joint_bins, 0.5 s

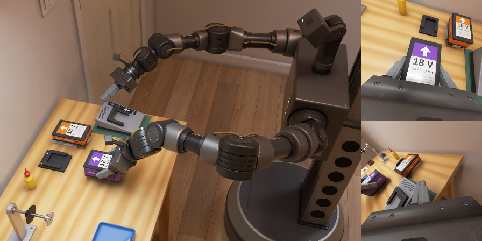R joints 91 -8 -80 36 -33 4 -85, 789 162 865, 54 72 -43, 70 -67 -23, 0. L joints -45 132 36 94 -37 -3 134, 686 449 854, 69 0 -73, 0 -100 0, 75. Torso joints 466. Camera 288 1260 1983, 13 -68 -72, -97 -23 4

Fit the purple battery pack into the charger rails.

128 127 128 126 128 129 128 0 142 142 142 180 116 87 174 150 128
